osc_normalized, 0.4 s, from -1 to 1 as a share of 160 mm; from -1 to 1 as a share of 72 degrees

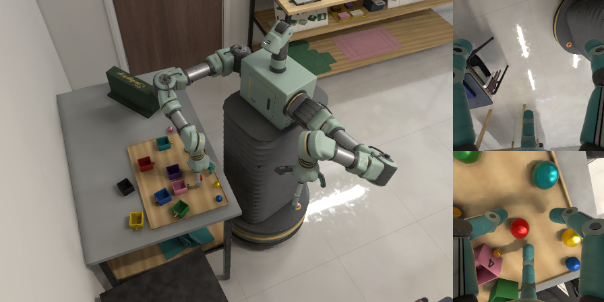R 431 15 30, -8 2 -100, -23 97 4, 62, tips 0 -38 147, 34 19 147, -34 20 147. L 300 428 309, 0 0 -100, 0 -100 0, 142, tips 0 82 147, 71 -41 147, -71 -41 147. Base. Camera 974 855 1467, -39 -48 -79, -78 62 1

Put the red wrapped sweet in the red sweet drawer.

[0.000, 0.002, -0.015, 0.004, 0.000, 0.000, 0.64, 0.000, 0.099, 0.001, -0.085, -0.046, 0.001, 0.084, -0.049, 0.001, 0.000, 0.000, 0.000, 0.000, 0.000, 0.000, -1.00, 0.000, 0.000, 0.000, 0.000, 0.000, 0.000, 0.000, 0.000, 0.000, 0.000, 0.000, 0.000]
